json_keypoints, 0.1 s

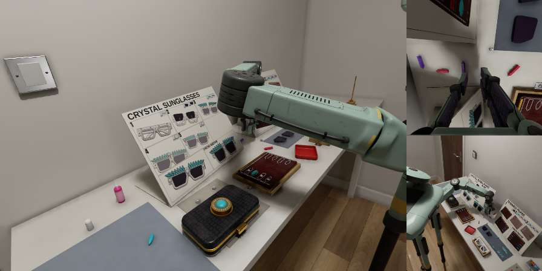R 465 -517 73, 7 -5 -100, -73 68 -8, 26. Base. Camera 595 309 401, 8 -92 -39, -99 -4 -10
{"arm": {"points": [457.2, -510.7, 192.9, 482.1, -532.5, 75.2, 448.2, -501.0, 71.4]}, "base": [0.0, 0.0, 0.000]}

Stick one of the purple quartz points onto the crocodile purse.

{"arm": {"points": [480.5, -536.3, 178.3, 506.1, -559.4, 61.1, 472.3, -528.0, 56.6]}, "base": [-0.1, 0.1, 0.000]}
